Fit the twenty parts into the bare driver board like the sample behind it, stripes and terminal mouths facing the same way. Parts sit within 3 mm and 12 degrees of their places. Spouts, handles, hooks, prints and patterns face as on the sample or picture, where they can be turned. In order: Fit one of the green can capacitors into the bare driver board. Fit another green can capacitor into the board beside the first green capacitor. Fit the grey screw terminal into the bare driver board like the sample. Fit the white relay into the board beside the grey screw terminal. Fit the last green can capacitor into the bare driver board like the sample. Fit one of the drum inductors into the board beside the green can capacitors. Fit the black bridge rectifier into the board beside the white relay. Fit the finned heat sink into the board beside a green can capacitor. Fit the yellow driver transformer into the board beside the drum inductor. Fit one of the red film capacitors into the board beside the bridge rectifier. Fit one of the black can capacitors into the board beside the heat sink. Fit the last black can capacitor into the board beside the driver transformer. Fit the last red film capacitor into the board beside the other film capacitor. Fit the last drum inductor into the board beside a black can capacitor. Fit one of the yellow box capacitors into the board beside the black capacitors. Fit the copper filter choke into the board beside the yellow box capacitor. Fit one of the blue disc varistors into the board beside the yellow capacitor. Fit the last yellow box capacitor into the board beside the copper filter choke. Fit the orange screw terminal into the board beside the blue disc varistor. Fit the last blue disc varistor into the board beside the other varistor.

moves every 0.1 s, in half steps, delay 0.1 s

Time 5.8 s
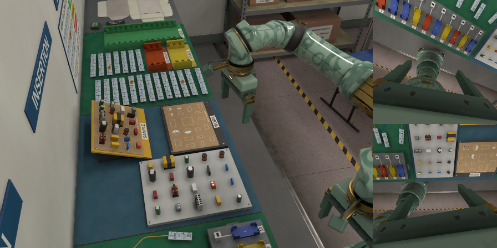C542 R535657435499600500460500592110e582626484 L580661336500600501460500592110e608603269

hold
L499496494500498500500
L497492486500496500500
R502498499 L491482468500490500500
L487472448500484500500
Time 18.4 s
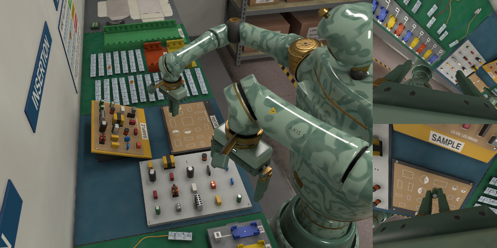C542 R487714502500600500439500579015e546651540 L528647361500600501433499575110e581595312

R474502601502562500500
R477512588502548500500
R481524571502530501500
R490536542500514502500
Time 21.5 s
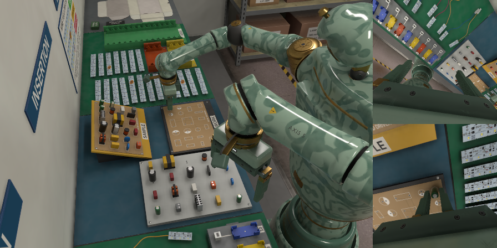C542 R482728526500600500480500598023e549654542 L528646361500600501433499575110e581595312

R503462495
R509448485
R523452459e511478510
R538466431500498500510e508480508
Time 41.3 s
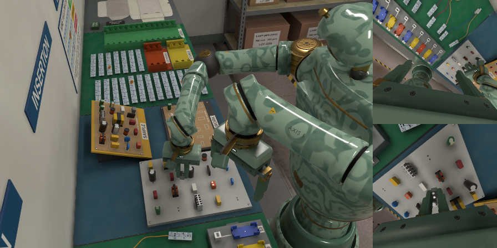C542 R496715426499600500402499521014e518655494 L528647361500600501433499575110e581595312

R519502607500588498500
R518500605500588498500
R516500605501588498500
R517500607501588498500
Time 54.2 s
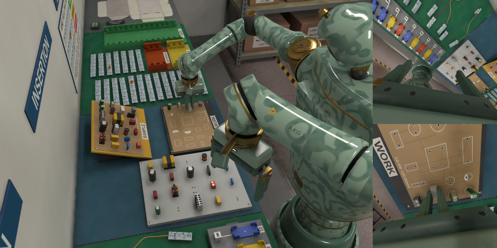C542 R503729526499600501402499480013e565649552 L528647361500600501433499575110e581595312

hold
hold
R500496502
R500490502
R500480500
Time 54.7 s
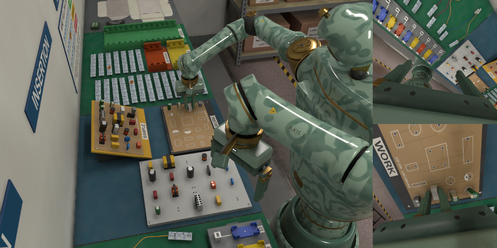C542 R503729526499600501402499480020e565649552 L528646361500600501433499575110e581595312

R499462496
R497446488
R492448461
R486460427500500500513
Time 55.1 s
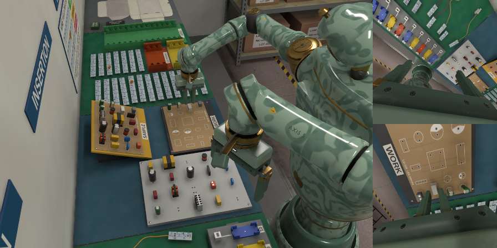C542 R502720524499600501402499480020e566647552 L528646361500600501433499575110e581595312

R482478405500500498500
R480490396e438512468
R481498393
R481498393
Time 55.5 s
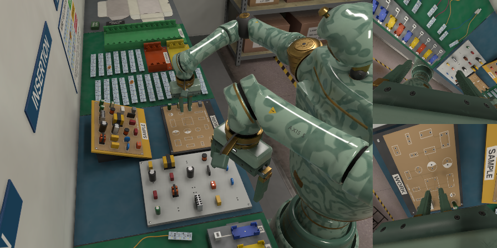C542 R498716503500600500402500480020e556649547 L528646361500600501433499575110e581595312

R481500393
R479500394
R479500394
R482498395
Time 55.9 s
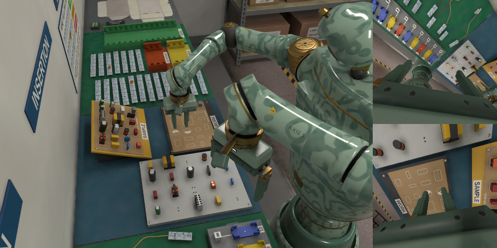C542 R493717480500600501402500480033e541653536 L528647361500600501433499575110e581595312

R482498395
R480498396
R479498394e450500416
R479498394
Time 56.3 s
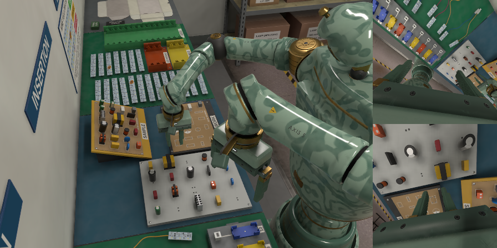C542 R489716457500600500402500480033e528655520 L528646361500600501433499575110e581595312

R479498394
R480498396
R482500395499500502500
R480500396
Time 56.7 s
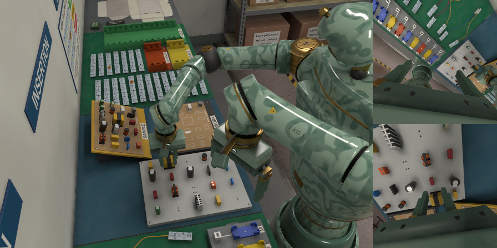C542 R484716434500600500402500480033e519655498 L528647361500600501433499575110e581595312

R480498396
R481498400
R481504410
R482510422
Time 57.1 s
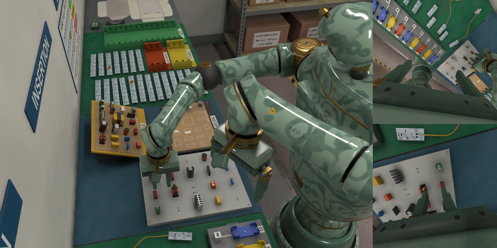C542 R479716411500600500402500480033e517656475 L528647361500600501433499575110e581595312

R487520441
R493526463
R496524483
R497518495500500502500
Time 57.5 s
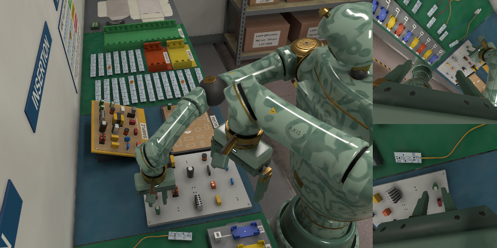C542 R477721400500600500402500480033e521658457 L528647361500600501433499575110e581595312

hold
hold
R500500502
hold
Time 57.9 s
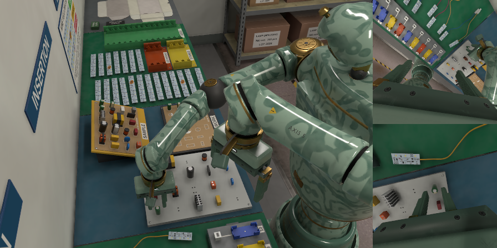C542 R477723399500600500402500480033e521659455 L528647361500600501433499575110e581595312

hold
hold
R500510500
R500520500
R502524500
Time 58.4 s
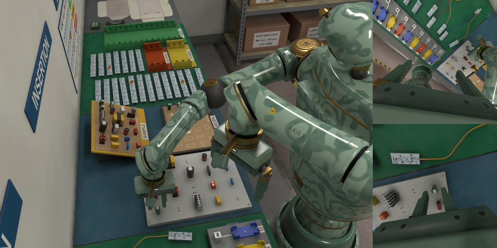C542 R477724399499600500402500480033e522660455 L528646361500600501433499575110e581595312

R500522500
R500516500
R502508500500500500468
hold
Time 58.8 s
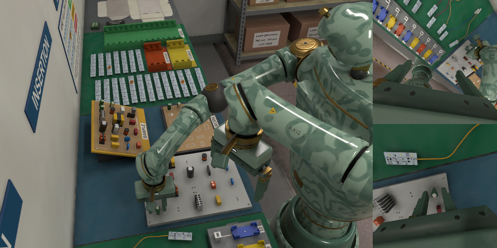C542 R477729399500600501402500480033e523662453 L528647361500600501433499575110e581595312

hold
hold
hold
R500490502
R500478502
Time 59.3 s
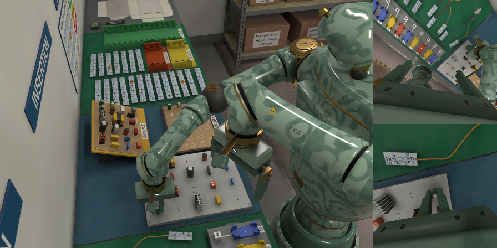C542 R477729399500600501402500480015e523662453 L528647361500600501433499575110e581595312

R500462502
R501448506
R502440531500506500500e478466553
R505446561500512500500
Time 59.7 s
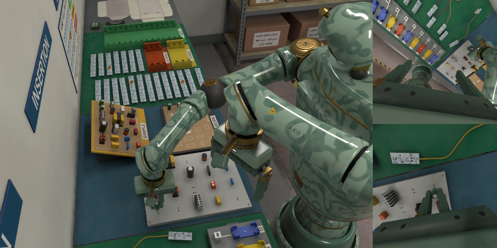C542 R477721400499600500402499480015e521659456 L528647361500600501433499575110e581595312

R506466589500522498500
R505486602500532498500
R507498608501540498500
R506500606501544498500
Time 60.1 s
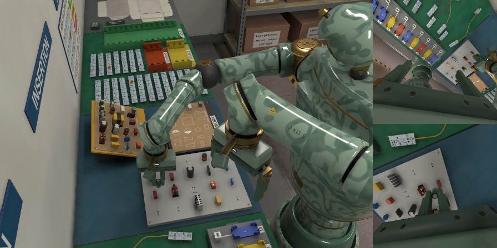C542 R478714417498600500400498496015e517654478 L528646361500600501433499575110e581595312

R506500606500548498500
R506500606500548498500
R507502608500548498500
R506502606501548498500
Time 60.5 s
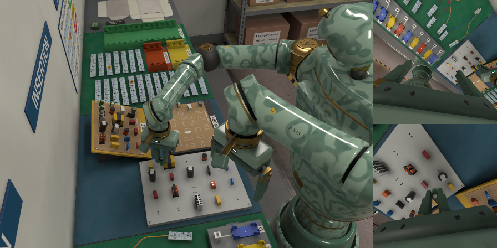C542 R479714440499600500405499531015e519653499 L528647361500600501433499575110e581595312

R506500606501548498500
R506498606500548500500
R506500604500546500500
R504500606502546500500
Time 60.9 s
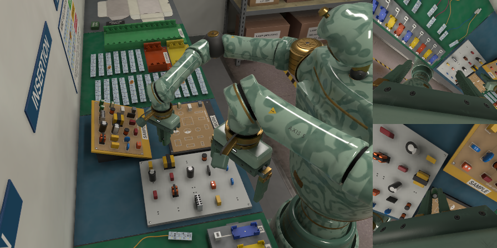C542 R480714463499600500422500562015e526651518 L528647361500600501433499575110e581595312

R506500604502546500500
R506498604500548500500
R506500604500546500500
R506500606500542500500
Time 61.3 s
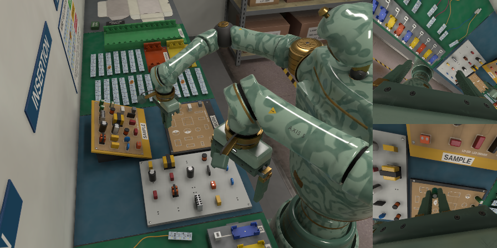C542 R481714486499600500449500586015e536649532 L528647361500600501433499575110e581595312

R506500604500536500500
R505504600500530500500
R503518584502520500500
R502532565502512500500
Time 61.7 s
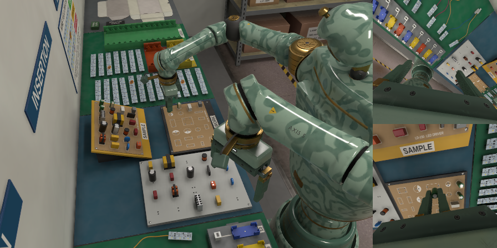C542 R483714508499600499475500597015e546648541 L528646361500600501433499575110e581595312

R503540536e507504504
R503542512
R500530502
R502518500
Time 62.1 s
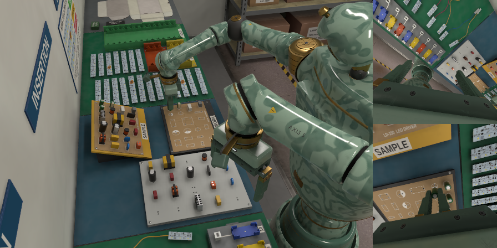C542 R483723517500600500480500598015e548650542 L528646361500600501433499575110e581595312

R500508498
hold
hold
hold
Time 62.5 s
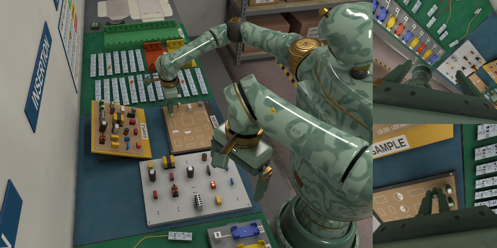C542 R483725517500600500480500598015e548651542 L528647361500600501433499575110e581595312

R504502501
R504506501
R500508500
R498508499
R500512498
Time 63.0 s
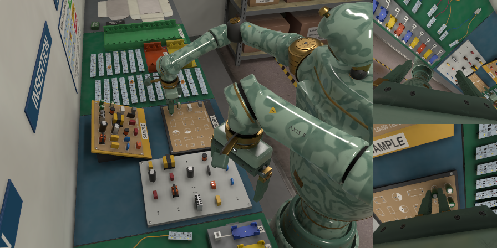C542 R483727517500600500480500598015e548651542 L528646361500600501433499575110e581595312

R502512500
hold
R502500501
hold
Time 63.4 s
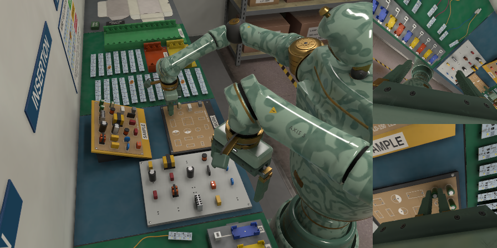C542 R483728517499600500480500598015e547652541 L528646361500600501433499575110e581595312

hold
hold
R500500500500502500510
R500500500500502500508
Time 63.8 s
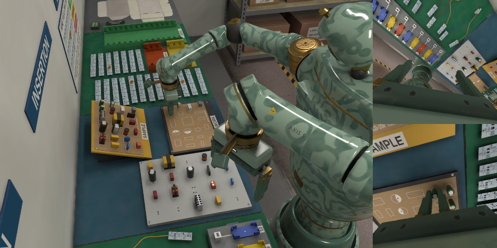C542 R483728517500600500480500598018e547652541 L528647361500600501433499575110e581595312

hold
hold
R502494500
R502486500
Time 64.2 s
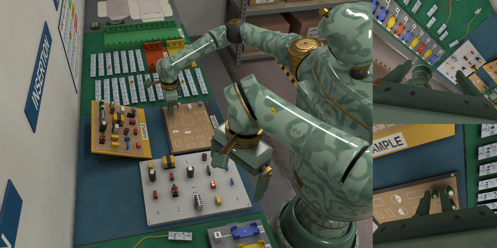C542 R483728517500600500481500598023e547652541 L528646361500600501433499575110e581595312

R501472498500498500500
R504454493500496500500
R514450474500486500500
R529458445500472500500
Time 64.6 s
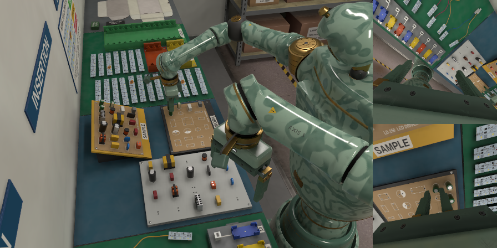C542 R484721516499600500478500598023e548650542 L528646361500600501433499575110e581595312

R542474421500458500512
R549488409500446498500
R551496407500438498500
R551500407500434500500e477500483
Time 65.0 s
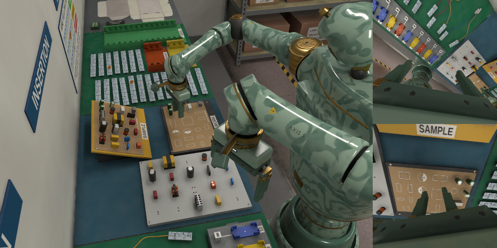C542 R493716499499600501446499584035e549648543 L528647361500600501433499575110e581595312

R552500404498434500500
R552498404498436499500
R552500404500436498500
R551500407500436498500
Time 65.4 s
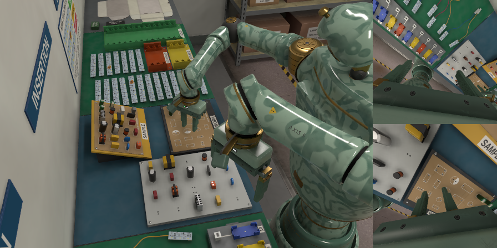C542 R504716478499600500413499548035e543649538 L528646361500600501433499575110e581595312

R547504416500436500500
R541510424498436500500
R532518440498442500500
R523526459500454500500
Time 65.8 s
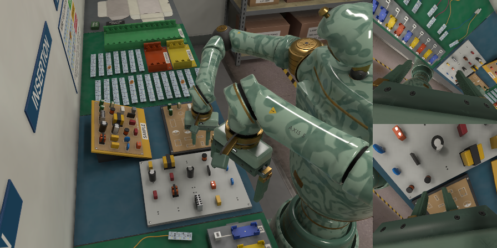C542 R513718460499600500400499502035e534652529 L528646361500600501433499575110e581595312

R515526478500468500500
R508522490500482500500
R501512498498492500500
R500504500
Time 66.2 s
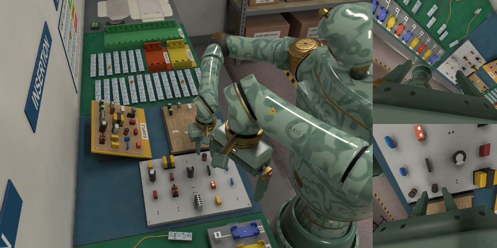C542 R515724455499600501402499481035e531657524 L528646361500600501433499575110e581595312

hold
hold
R500510500
R502520500
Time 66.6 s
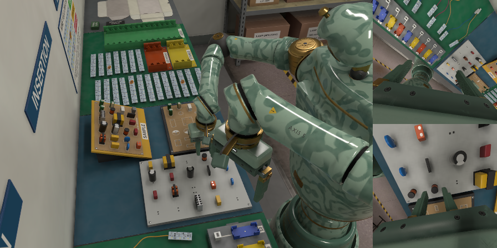C542 R515724455499600500402499480035e532657524 L528646361500600501433499575110e581595312

R502526500
R500524500
R500516500500500500500
R502506501500500500465
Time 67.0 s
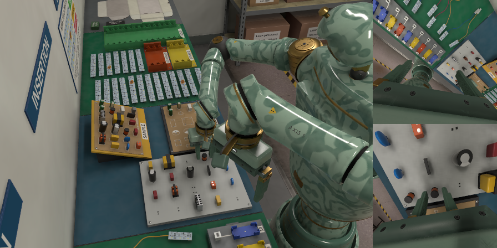C542 R515729455499600500402499480035e532660524 L528647361500600501433499575110e581595312

hold
R500500500
hold
R500498500
R500492500
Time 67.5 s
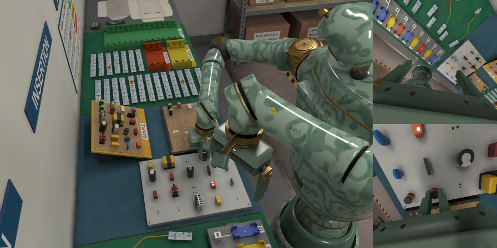C542 R515730455499600500402499480017e532661524 L528646361500600501433499575110e581595312

R500480502
R500464502
R499448504
R492442525
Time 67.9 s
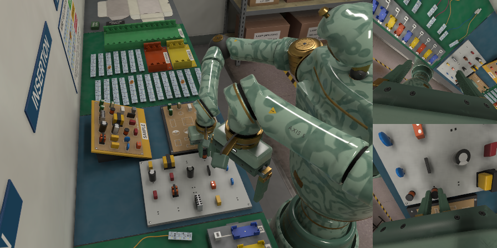C542 R515726456499600500402498480017e532658524 L528647361500600501433499575110e581595312

R482446552501500498500
R473464575
R469484588
R468498593
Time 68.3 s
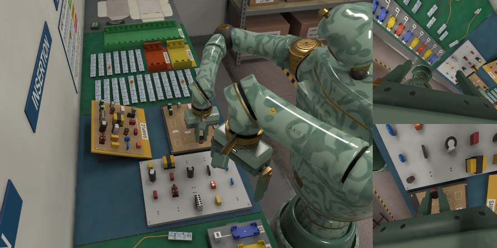C542 R511715466500600500402500480017e537652532 L528646361500600501433499575110e581595312

R468500593
R468500593500500502500
R468500595
R468500595
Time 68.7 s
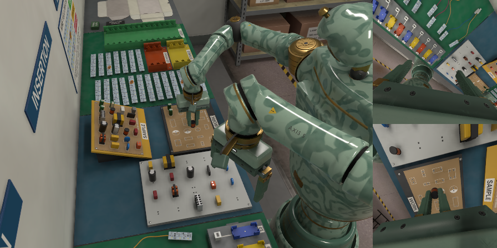C542 R504715486500600500402500480017e548650542 L528647361500600501433499575110e581595312

R468500593
R468502593
R469506588
R473518575
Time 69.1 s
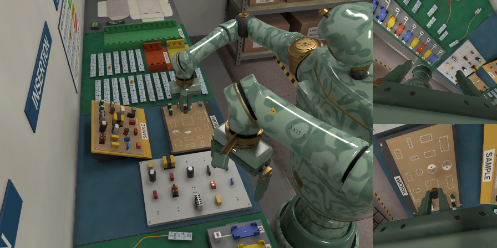C542 R498715507500600500402500480017e556648547 L528646361500600501433499575110e581595312

R481532556
R491540531
R498540509
R500530500
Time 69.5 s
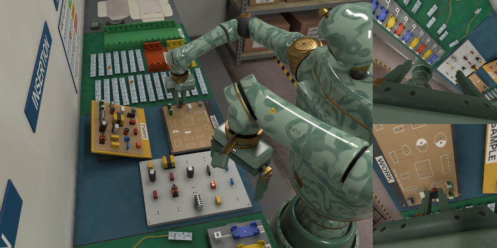C542 R493721520500600500402500480017e557650548 L528646361500600501433499575110e581595312

R500518500
hold
R502500500
hold
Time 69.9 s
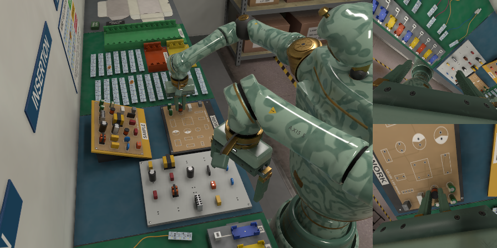C542 R493726520500600500402500480017e556651547 L528646361500600501433499575110e581595312

hold
R502504500
R502508500
R501510498
R501508498
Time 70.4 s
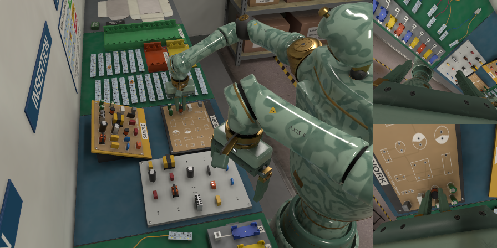C542 R493727520500600500402500480017e556651547 L528646361500600501433499575110e581595312

R502510500e493494498
R502512500e498496499
hold
R502502501
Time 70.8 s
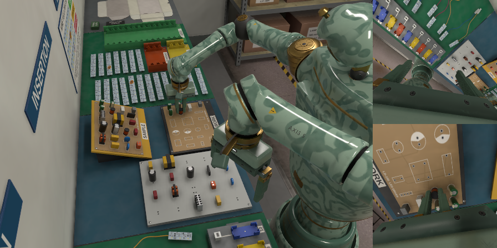C542 R493729519499600500402499480017e556651547 L528646361500600501433499575110e581595312

hold
hold
hold
R502500500500500500510
R502500500500500500508
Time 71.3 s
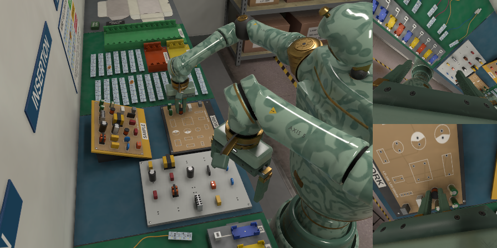C542 R493729519499600500402499480017e556651547 L528647361500600501433499575110e581595312

hold
hold
R500494502
R500486502
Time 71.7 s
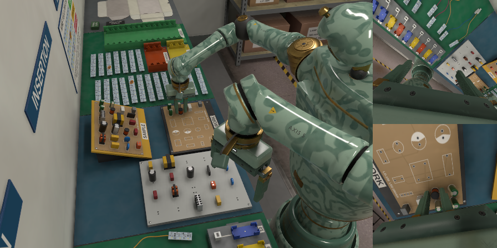C542 R494729519499600500402499480025e556651547 L528646361500600501433499575110e581595312

R501470498
R502452493
R508446473
R520454441
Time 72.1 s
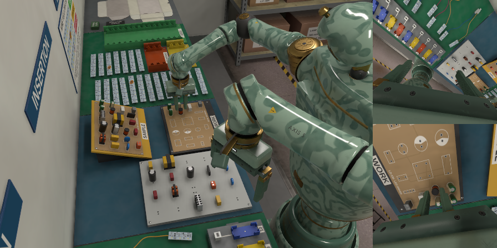C542 R494723519499600500402499480025e557649548 L528646361500600501433499575110e581595312

R528470415500500500497
R533488401
R535498394500500498500
R534500397
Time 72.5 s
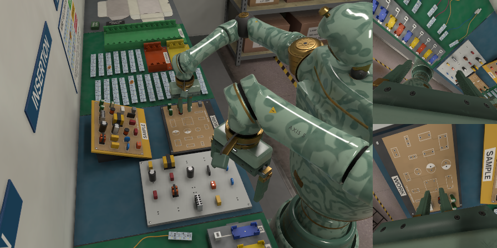C542 R499716502499600500402499480022e554649546 L528646361500600501433499575110e581595312

R534498397e452506467
R535498394e446504458
R536500396
R536500396
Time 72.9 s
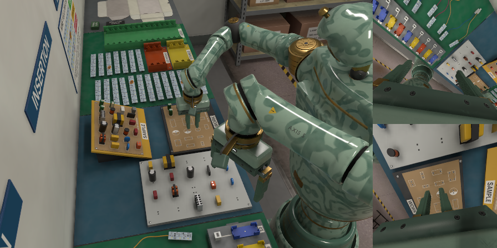C542 R506716479499600501402499480022e544651539 L528647361500600501433499575110e581595312

R534498397
R534498399
R534504405
R528510417
